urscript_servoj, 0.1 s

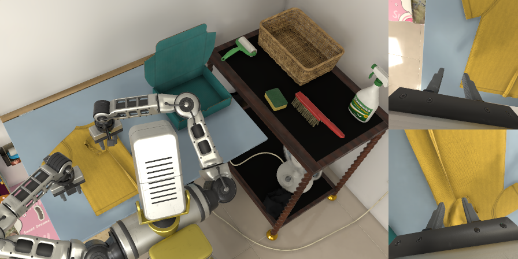R joints 120 9 -113 80 -58 79 -119, 460 -3 82, 1 0 -100, -2 100 0, 41. L joints 125 56 -108 126 -68 88 -113, 336 199 82, 0 0 -100, 1 -100 0, 44. Torso joints 219. Base. Camera -394 256 1460, 45 -35 -82, -53 -85 7
servoj([2.0900, 0.1492, -1.9723, 1.4007, -1.0104, 1.3823, -2.0709]) # right
rq_move(160) # right
servoj([2.1772, 0.9692, -1.8849, 2.1925, -1.1835, 1.5367, -1.9655]) # left
rq_move(153) # left
set_torso([0.219])
set_base([0.000, 0.000, 0.0000])

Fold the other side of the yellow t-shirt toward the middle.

servoj([2.1321, 0.1723, -1.9499, 1.5675, -1.0015, 1.3428, -1.9436]) # right
rq_move(163) # right
servoj([2.1616, 0.9924, -1.9026, 2.1138, -1.2132, 1.5589, -2.0580]) # left
set_base([0.000, 0.000, 0.0002])
